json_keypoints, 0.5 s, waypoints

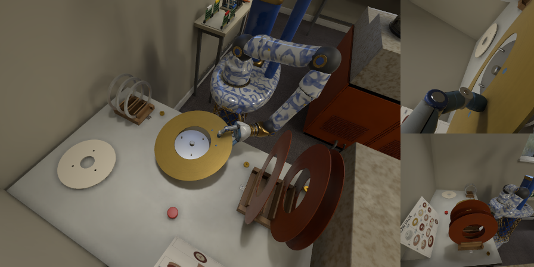R 422 61 140, 62 -79 -1, 0 1 -100, 64, tips 0 16 126, 40 34 146, -39 34 146. Base. Camera 887 161 810, -53 -20 -82, -46 88 8
{"arm": {"points": [347.5, 155.1, 141.3, 421.7, 60.4, 182.3, 421.7, 61.3, 98.1], "thumb": [0.0, 16.5, 126.4], "index": [39.6, 33.9, 146.3], "middle": [-38.9, 34.2, 146.3]}, "base": [0.0, 0.0, 0.000]}

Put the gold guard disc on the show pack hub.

{"arm": {"points": [346.9, 154.7, 134.8, 421.0, 60.6, 170.4, 421.4, 60.3, 100.8], "thumb": [0.0, 27.2, 112.1], "index": [38.8, 20.7, 146.6], "middle": [-38.6, 22.1, 146.7]}, "base": [-0.3, -0.2, 0.000]}
